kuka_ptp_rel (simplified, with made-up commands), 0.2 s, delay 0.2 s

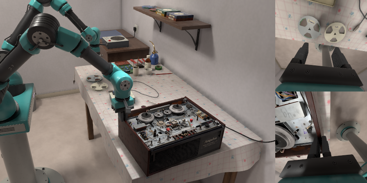R joints 13 35 98 -30 45 -93, 619 -453 155, 1 -2 -100, -98 -19 -1, 10. L joints -2 31 111 -30 43 32, 589 293 187, 0 0 -100, 12 -99 0, 70. Camera 389 -1438 825, 26 85 -46, 96 -28 2

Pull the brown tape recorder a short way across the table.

R: PTP_REL {A1 0.06, A2 -0.21, A3 0.42, A4 -0.09, A5 -0.20, A6 0.08}
R: GRIP(0.3)
